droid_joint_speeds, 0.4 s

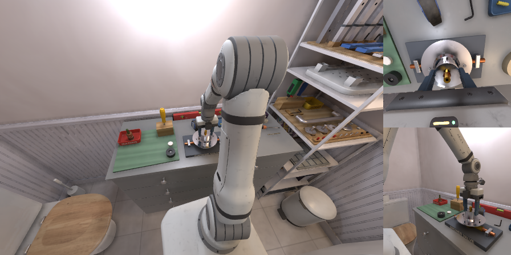R joints 13 16 122 0 42 -5, 472 -93 104, 0 0 -100, -12 -99 0, 58. Torso joints 510. Base. Camera 2 127 664, 68 -20 -70, -28 -96 0

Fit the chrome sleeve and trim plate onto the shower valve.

[0.00, -0.03, -0.01, 0.00, 0.04, 0.00, 0.56, 0.000, 0.000, 0.000, 0.000]
